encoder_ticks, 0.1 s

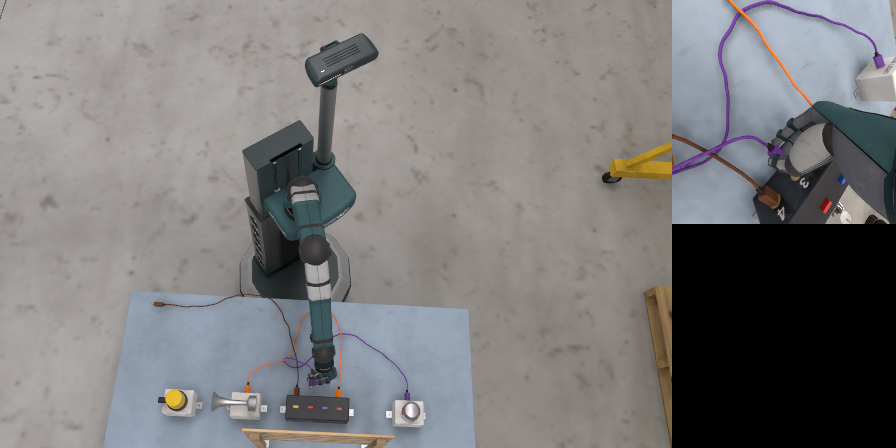R joints 26 53 87 24 -86, 584 -287 890, -10 -62 -78, 54 62 -56, 11, tips 15 31 125, 24 56 126, 6 58 125. Torso joints 709. Base. Camera 878 -536 3116, -31 27 -91, 56 83 5
2339,2649,3039,2324,1072,11,15,31,125,24,56,126,6,58,125,709,0,0,2048

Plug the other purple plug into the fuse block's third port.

2341,2668,2995,2354,1076,0,16,44,120,23,50,123,6,52,123,709,0,0,2048
